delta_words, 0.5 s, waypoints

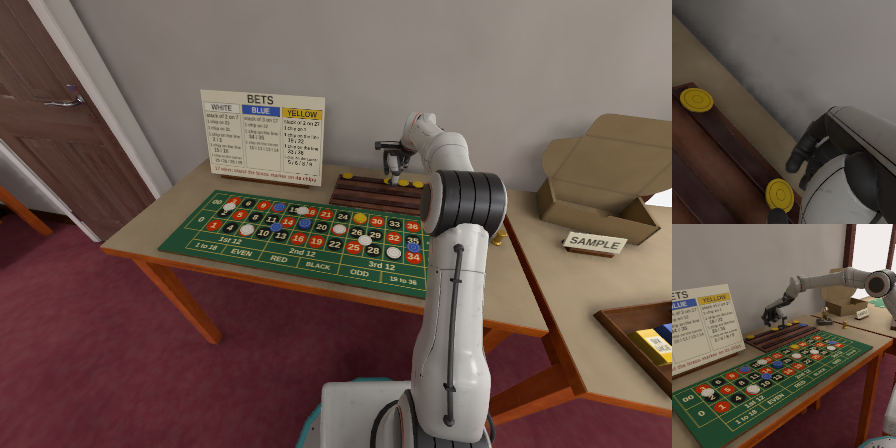R 211 535 825, 0 100 1, -6 -1 100, 29, tips 23 31 155, 23 101 157, 9 62 106, -14 57 94, -30 55 85. Base. Camera 565, 0 69 73, 100 0 0

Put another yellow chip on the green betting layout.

R left 1 down 15 tipaway 0 close 1t500500500i500500500m500500500r500500499l500500500 B500500500
